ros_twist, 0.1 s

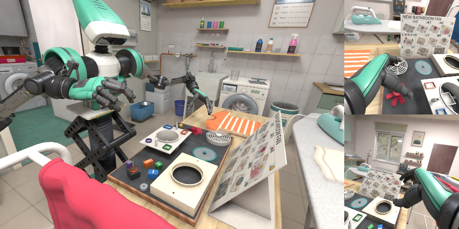R 461 -283 332, 53 56 -64, 79 -4 62, 61, tips 15 9 125, 24 85 125, 6 85 125, -10 40 66, -22 39 59. L 529 218 170, 11 -64 -76, -99 -17 0, 96, tips 15 12 123, 21 -106 124, 4 -106 125, -13 -107 122, -28 -104 102. Base. Camera 813 -636 498, -43 82 -38, 87 48 5

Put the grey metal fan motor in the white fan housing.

right_twist: {linear: {x: -0.015, y: 0.057, z: -0.127}, angular: {x: -0.48, y: 0.10, z: 0.45}}
right_gripper: {position: 0.061}
right_thumb: {thumb_x: 0.000, thumb_y: 0.000, thumb_z: 0.000}
right_index: {index_x: 0.000, index_y: 0.000, index_z: 0.000}
right_middle: {middle_x: 0.000, middle_y: 0.000, middle_z: 0.000}
right_ring: {ring_x: 0.000, ring_y: 0.000, ring_z: 0.000}
right_little: {little_x: 0.000, little_y: 0.000, little_z: 0.000}
left_twist: {linear: {x: 0.000, y: 0.000, z: 0.000}, angular: {x: 0.00, y: 0.00, z: 0.00}}
left_gripper: {position: 0.096}
left_thumb: {thumb_x: 0.000, thumb_y: 0.000, thumb_z: 0.000}
left_index: {index_x: 0.000, index_y: 0.000, index_z: 0.000}
left_middle: {middle_x: 0.000, middle_y: 0.000, middle_z: 0.000}
left_ring: {ring_x: 0.000, ring_y: 0.000, ring_z: 0.000}
left_little: {little_x: 0.000, little_y: 0.000, little_z: 0.000}
cmd_vel: {linear: {x: 0.000, y: 0.000}, angular: {z: 0.00}}
